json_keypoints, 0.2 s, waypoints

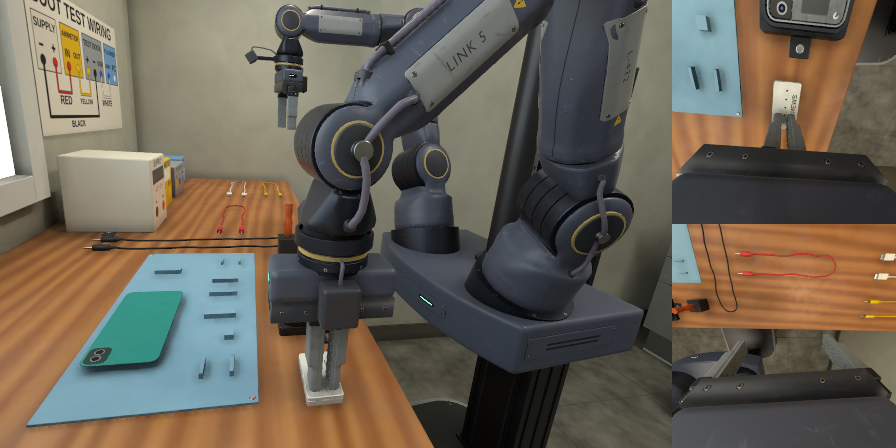R 362 -361 1070, 0 0 -100, 0 -100 0, 110. L 445 281 842, 0 1 -100, -99 10 0, 7. Camera 550 571 1085, -33 -90 -27, -94 32 7
{"right": {"points": [362.2, -360.5, 1189.6, 362.0, -295.6, 1069.6, 362.0, -425.6, 1069.6]}, "left": {"points": [444.8, 279.9, 962.1, 431.6, 281.9, 842.0, 458.7, 279.1, 842.1]}}

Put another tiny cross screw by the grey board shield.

{"right": {"points": [362.2, -360.4, 1189.6, 362.0, -295.5, 1069.6, 362.0, -425.5, 1069.7]}, "left": {"points": [444.6, 279.0, 961.5, 430.0, 281.5, 841.4, 460.1, 278.3, 841.5]}}
